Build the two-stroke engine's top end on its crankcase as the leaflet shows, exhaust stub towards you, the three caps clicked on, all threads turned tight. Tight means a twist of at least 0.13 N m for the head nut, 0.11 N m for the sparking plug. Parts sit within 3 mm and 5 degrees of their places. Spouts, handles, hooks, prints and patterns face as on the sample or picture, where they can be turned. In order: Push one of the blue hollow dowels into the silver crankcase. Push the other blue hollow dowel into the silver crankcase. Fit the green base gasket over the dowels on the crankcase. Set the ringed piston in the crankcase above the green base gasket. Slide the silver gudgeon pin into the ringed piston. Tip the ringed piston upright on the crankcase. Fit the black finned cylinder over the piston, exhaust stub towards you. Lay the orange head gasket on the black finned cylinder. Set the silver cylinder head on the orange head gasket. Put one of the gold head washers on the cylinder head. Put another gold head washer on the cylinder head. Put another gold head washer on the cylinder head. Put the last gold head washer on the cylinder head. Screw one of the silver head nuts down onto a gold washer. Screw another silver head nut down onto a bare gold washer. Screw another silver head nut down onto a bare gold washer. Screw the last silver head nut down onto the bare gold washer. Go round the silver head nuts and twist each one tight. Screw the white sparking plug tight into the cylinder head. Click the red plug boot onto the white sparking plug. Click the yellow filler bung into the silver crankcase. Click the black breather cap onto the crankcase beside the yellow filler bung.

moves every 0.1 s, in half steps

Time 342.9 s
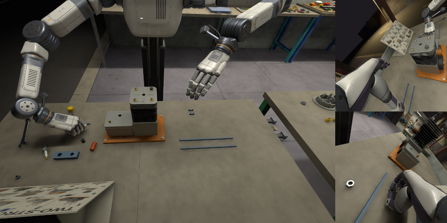C546 R402657362507600501598493517001t517534606i519557608m507544566r490540559l479540554e370573424 L534588364489598487564518575096t515519619i521388621m504388622r488387618l472389598e615529443

R508468501m500500497r500501497l500501498
R528444503500502502500
R555428510
R571418513500502502500m500501498r499501499l500501499e471456515
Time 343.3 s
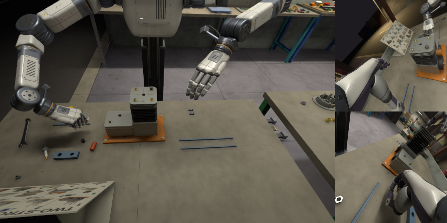C546 R409644363506600501598494516001t517534606i519557608m507544564r490541557l479541552e365568426 L534588364489598487564518575096t515519619i521388621m504388622r488387618l472389598e615529443

R575418514500502502500
R573420514500504502500
R573420514
R573416514500504500500
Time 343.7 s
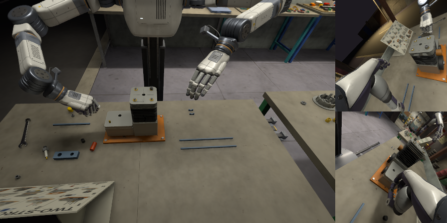C546 R425627366504600500599496514002t517534606i519557608m507545562r490542556l478542551e361560427 L534588364489598487564518575096t515519619i521388621m504388622r488387618l472389598e615529443

R573418514
R575418514502502502500e506470481
R575418514502502502500
R573420514
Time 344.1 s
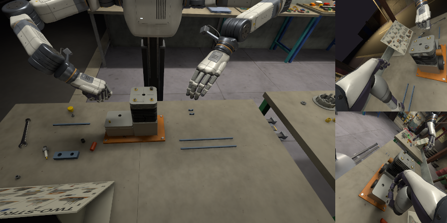C546 R440609369503600500599497512002t517534606i519557608m507545562r490542556l478542551e362554424 L534588364489598487564518575096t515519619i521388621m504388622r488387618l472389598e615529443

R573420514500504500500
R575418512500504502500
R577422514
R585448516500502502500
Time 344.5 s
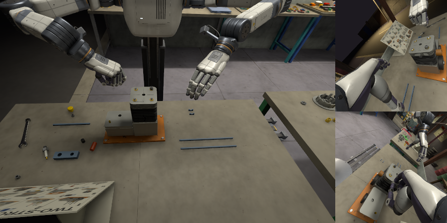C546 R456593372502600500599498510002t517534606i519557608m507545562r490542556l478542551e367550417 L534588364489598487564517575096t515519619i521388621m504388622r488387618l472389598e615529443

R594486518500504502500e545490453
R588520516
R569540511500502500500
R539534507500502500500
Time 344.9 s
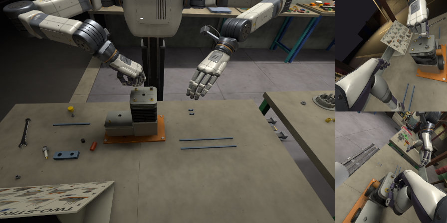C546 R472596375500600500600500508002t517534606i519557608m507545562r490542556l478542551e376551409 L534588364489598487564518575096t515519619i521388621m504388622r488387618l472389598e615529443

R516516503
hold
hold
R498504500501500492500
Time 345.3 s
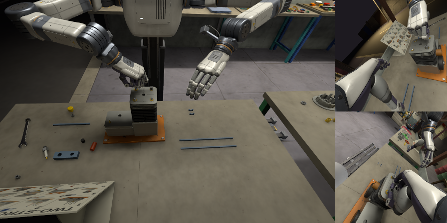C546 R474598375501600500600499508002t517534606i519557608m507545562r490542556l478542551e378552408 L534587364489598487564518575096t515519619i521388621m504388622r488387618l472389598e615529443

R498508500503500484500
R496510499502500488500
R498508500501500494500
R500508500
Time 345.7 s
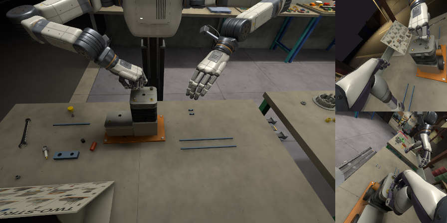C546 R474600375508600501599492508002t517534606i519557608m507545562r490542556l478542551e376555410 L534588364489598487564518575096t515519619i521388621m504388622r488387618l472389598e615529443

R502508500
hold
hold
R498504500502528500500
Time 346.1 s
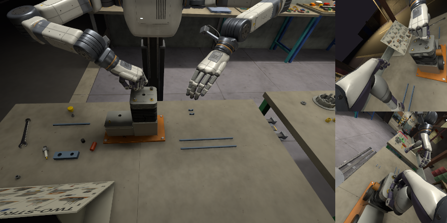C546 R474601375508600501600492505002t517534606i519557608m507545562r490542556l478542551e376555410 L534588364489598487564518575096t515519619i521388621m504388622r488387618l472389598e615529443

R498504500504558501500
R496502501506570501500
R496502501506572501500
R498502502506572501500
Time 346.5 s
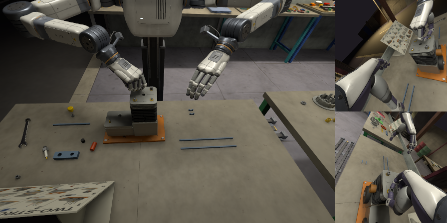C546 R473601375508600501593493463001t517535606i519557608m507545562r490542556l478542551e371553414 L534588364488598487564518575096t515519619i521388621m504388622r488387618l472389598e615529443

R498502502506568501500
R498502502504544501500e502500498
Rt502506497r500501499
R500502500500504500500
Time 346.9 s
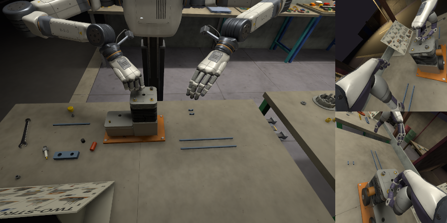C546 R473601375508600501576495435001t517534606i519557608m507545562r490542556l478542551e371553414 L534588364489598487564518575096t515519619i521388621m504388622r488387618l472389598e615529443

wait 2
Rt501505498i501495497
R500502502t500502499i500498499
Rt500499500i500501500
Rt500496500i500503500
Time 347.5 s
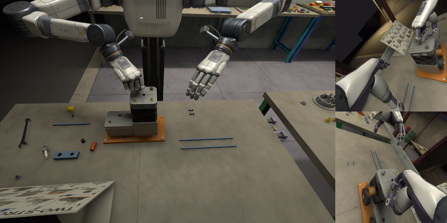C546 R473601375508600501576495435002t518534606i519558608m507545562r490543556l478542551e371553414 L534588364489598487564518575096t515519619i521388621m504388622r488387618l472389598e615529443

Rt500495500i500504500
hold
Rt500499500i499503500m500499503r500499502l500499501
Rt500501501m500499507r500497503l500500503
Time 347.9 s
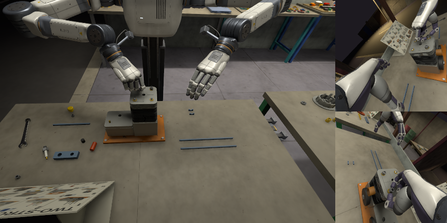C546 R473601375508600501576495435009t517530606i518563608m507544564r490542557l478541552e371553414 L534588364489598487564518575096t515519619i521388621m504388622r488387618l472389598e615529443

R498500498m500498507r500498506l500499503
R492500488499500508500m500500506r500499504l501498506
R488502479497500516500m500500505
R503500482498500512500r500500502
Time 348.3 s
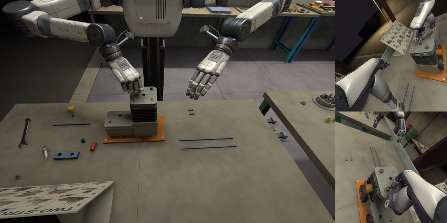C546 R471601372501600500576499435008t518531606i518563608m507543573r490540562l479539558e372552413 L534588364489598487564518575096t515519619i521388621m504388622r488387618l472389598e615529443

R522500492r500500502l500500502
R527500507500500502500r500500502
R525500521r500500502
R517500532r500500502
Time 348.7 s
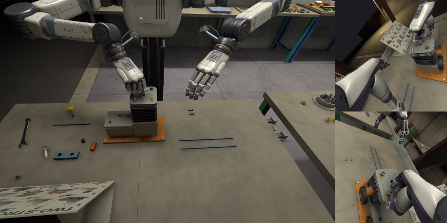C546 R474601374500600500576500435009t512529607i518563608m507543573r490540565l478539559e376552410 L533588364489598487564517575096t515519619i521388621m504388622r488387618l472389598e615529443

R508500536t506501499
R493500529t506502499
R475500512t502501499m500500501
R469500492t499500500
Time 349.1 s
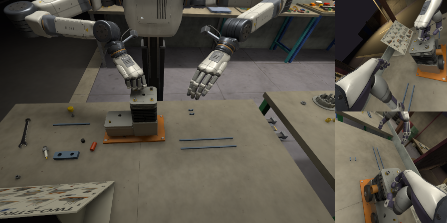C546 R473601378500600500576500435008t519531606i518564608m507543574r490540565l478539559e373553412 L534588364488598487564518575096t515519619i521388621m504388622r488387618l472389598e615529443

R473500479
R485502469
R500502467
R519500477i500498499
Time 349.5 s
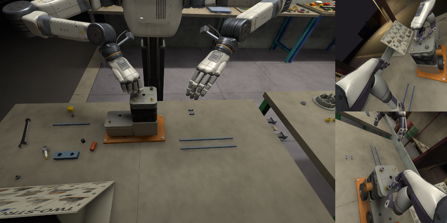C546 R471601372500600500576500435008t517530606i518564608m507543574r490540565l478539559e372552412 L534588364489598487564517575096t515519619i521388621m504388622r488387618l472389598e615529443

R528498491e524496478
R529500507
R525500521
R515500531t503501499
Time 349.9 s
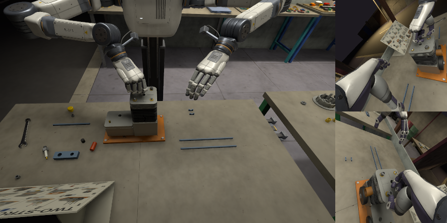C546 R475601374500600500576500435009t512529607i518563608m507543574r490540566l478539559e376552409 L533588364489598487564517575096t515519619i521388621m504388622r488387618l472389598e615529443

R505500538t506502499
R493498529t507502498
R475500512t502501499
R469502492t499500500
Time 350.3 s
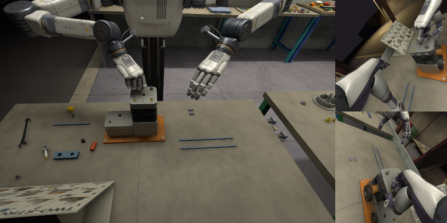C546 R473601378500600500576500435007t519531606i518563608m507543574r490540566l478539559e373552412 L534588364488598487564518575096t515519619i521388621m504388622r488387618l472389598e615529443

R471502478
R485502469i500499500
R500502469
R518500479i500499500
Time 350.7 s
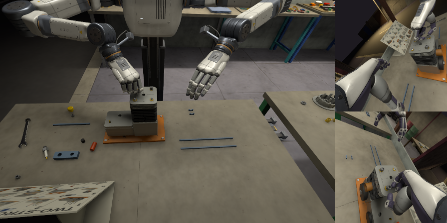C546 R471601372500600500576500435008t517530606i518564608m507543574r490540566l478539559e372552412 L534588364489598487564517575096t515519619i521388621m504388622r488387618l472389598e615529443

R528498489
R529498505
R525500521
R516500534t503501500
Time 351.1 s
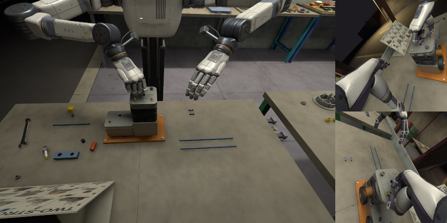C546 R474602373500600500576500435009t512530607i518564608m507543574r490540566l478539559e376553410 L533588364489598487564517575096t515519619i521388621m504388622r488387618l472389598e615529443

R507500538t506501500
R494498531t507502499e486494512
R475500512e474488520
R467500492t500500499
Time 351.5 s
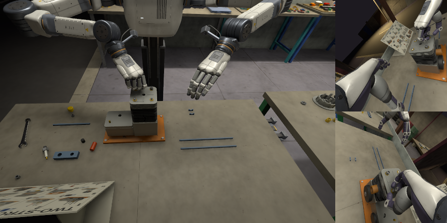C546 R473601378500600500576500435008t519531606i518564608m507543574r490540566l478539559e373552412 L534588364488598487564518575096t515519619i521388621m504388622r488387618l472389598e615529443

R471502478t499500500
R486500467
R500500467i500496498
R518500479
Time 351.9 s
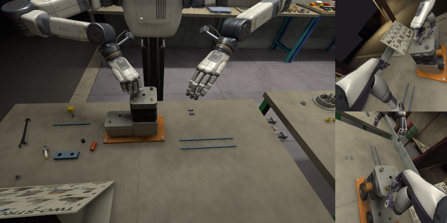C546 R471601372500600500576500435008t518531606i518564608m507543574r490540566l478539559e372551412 L534588364489598487564517575096t515519619i521388621m504388622r488387618l472389598e615529443

R530500491i500499500
R529500507
R525500521
R517500532
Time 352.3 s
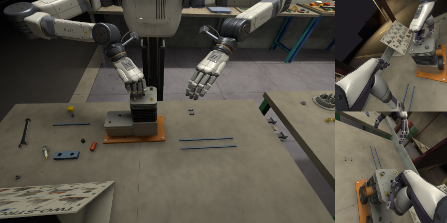C546 R474602373500600500576500435009t512529607i518563608m507543574r490540566l478539559e376552409 L533588364489598487564517575096t515519619i521388621m504388622r488387618l472389598e615529443

R507500538t506501500
R495498529t507502499
R475500512t502501499
R469502492t499500500
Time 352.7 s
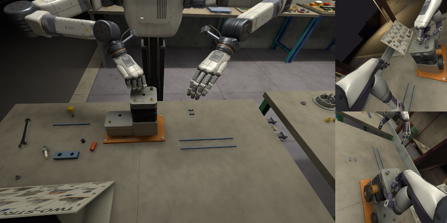C546 R474601378500600500576500435007t519531606i518563608m507543574r490540566l478539559e373552412 L534588364488598487564518575096t515519619i521388621m504388622r488387618l472389598e615529443

R471502478
R483500468
R500502469
R518500479
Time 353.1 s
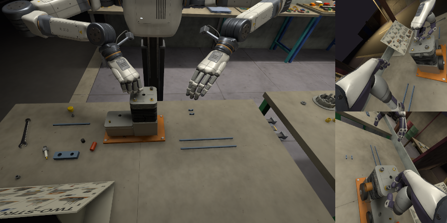C546 R471602373500600500576500435008t518531607i518563608m507543574r490540566l478539559e372552413 L534588364489598487564517575096t515519619i521388621m504388622r488387618l472389598e615529443

R530500489
R531498506e520498481
R525498521
R514500533t503501499
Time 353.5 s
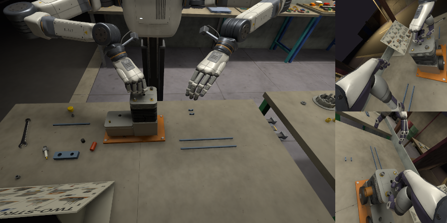C546 R475601373500600500576500435009t512529607i518563608m507543574r490540566l478539559e376552409 L533588364489598487564517575096t515519619i521388621m504388622r488387618l472389598e615529443

R505500538t507501499
R493498529t508502498
R477500512t502501499
R469502492t499500500
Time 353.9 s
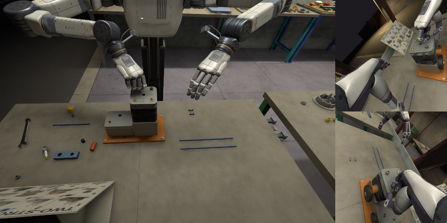C546 R473601378500600500576500435008t519531606i518564608m507543574r490540566l478539559e373552412 L534588364488598487564518575096t515519619i521388621m504388622r488387618l472389598e615529443

R471502478
R485500469i500499499
R500500469i500496498
R518500479
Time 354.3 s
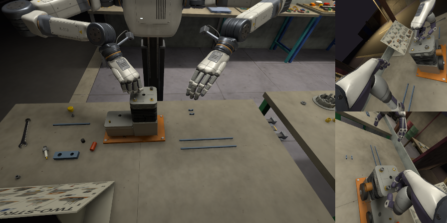C546 R471601372500600500576500435008t518530606i518563607m507543574r490540566l478539559e372552412 L534588364489598487564517575096t515519619i521388621m504388622r488387618l472389598e615529443

R528500489i500499500
R529500505i500500501
R527500521
R516500534
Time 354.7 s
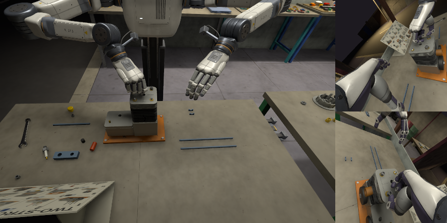C546 R474602373500600500576500435009t512529607i518563608m507543574r490540566l478539559e376553409 L533588364489598487564517575096t515519619i521388621m504388622r488387618l472389598e615529443

R507500538t506501499e493496505
R495498529t507502499
R475498512t502501500
R467502492t499500500
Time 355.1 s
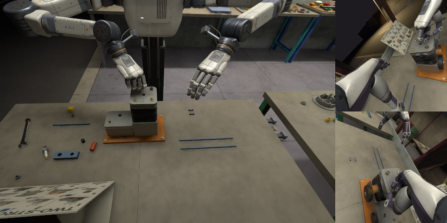C546 R473601378500600500576500435008t519531606i518564608m507543574r490540566l478539559e373552412 L534588364488598487564518575096t515519619i521388621m504388622r488387618l472389598e615529443

R471502478
R482502464
R496502467i500496498
R504500480
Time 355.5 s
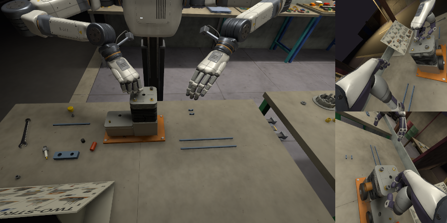C546 R470602372500600500576500435008t517530606i518563608m507543574r490540566l478539559e372551412 L533588364489598487564517575096t515519619i521388621m504388622r488387618l472389598e615529443

hold
hold
hold
hold
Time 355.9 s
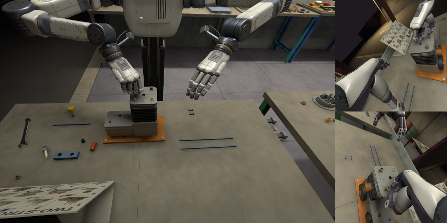C546 R471601372500600500576500435008t517530606i518563607m507543574r490540566l478539559e372551412 L534588364489598487564518575096t515519619i521388621m504388622r488387618l472389598e615529443

R502502498
R515502497
R527502499
R529500507
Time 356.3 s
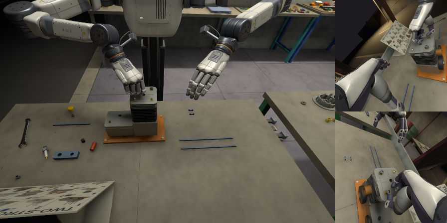C546 R473602372500600500576500435008t517530606i518563607m507543574r490540566l478539559e375552410 L534588364489598487564518575096t515519619i521388621m504388622r488387618l472389598e615529443

R525500521
R515500531
R505500538t506503499
R491500527t506503499
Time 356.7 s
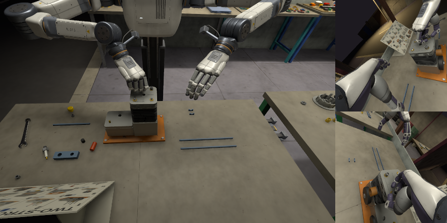C546 R475602377500600500576500435009t517530606i518563607m507543574r490540566l478539559e375553410 L533588364489598487564517575096t515519619i521388621m504388622r488387618l472389598e615529443

R475500512t502501500
R469500492t499500500
R471500478
R482502464i500499500
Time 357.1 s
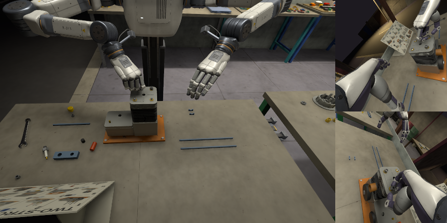C546 R472601377500600499576500436009t518531606i518567609m507543574r490540566l478539559e372552413 L534587365488598487564518575096t515519619i521388621m504388622r488387618l472389598e615529443

R496504465i500496499e508494491
R517500477e515494483
R528498491
R531498508
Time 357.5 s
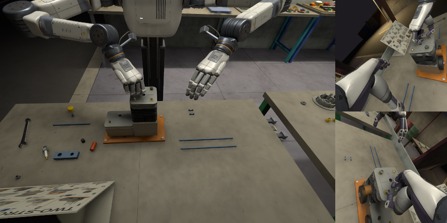C546 R474602372500600500576500435009t516529607i518563608m507543574r490540566l478539559e375551410 L534588364489598487564517575096t515519619i521388621m504388622r488387618l472389598e615529443

R525500521
R515500531t503502500i500501500
R506500536t506502499
R493500527t507503499
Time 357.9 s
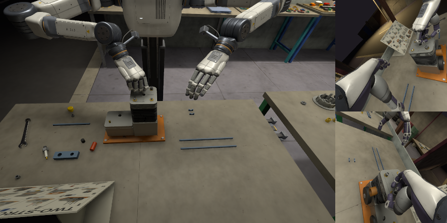C546 R475602378500600500576500435008t517530606i518564608m507543574r490540566l478539559e375552410 L534588364489598487564518575096t515519619i521388621m504388622r488387618l472389598e615529443

R475500512t502501500
R469500492
R471500478t499499500
R484500466i500498500
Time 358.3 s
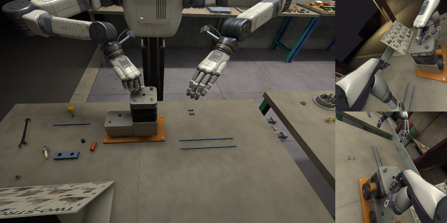C546 R471601377500600500576500435010t519531606i518567609m507543574r490540566l478539559e371552413 L534588364488598487564518575096t515519619i521388621m504388622r488387618l472389598e615529443

R500502467t499500500
R518500479i500498499
R530500491
R529500507
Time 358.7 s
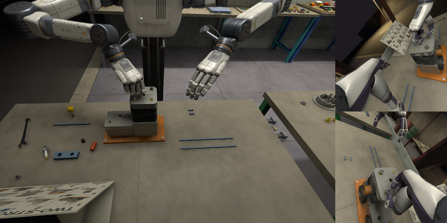C546 R473602372500600500576500435008t517530607i518563607m507543574r490540566l478539559e375552410 L534588364489598487564517575096t515519619i521388621m504388622r488387618l472389598e615529443

R525500521
R515500531
R507500538t506502499e495496503
R493500529
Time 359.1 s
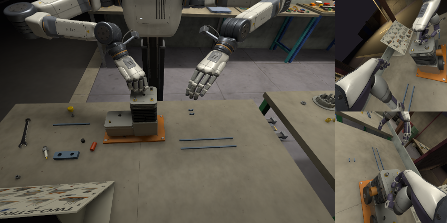C546 R475602378500600500576500435008t518530606i518563607m507543574r490540566l478539559e375552410 L534588364489598487564517575096t515519619i521388621m504388622r488387618l472389598e615529443

R476500510
R467500492t499500500
R471500478
R482502464i500498500
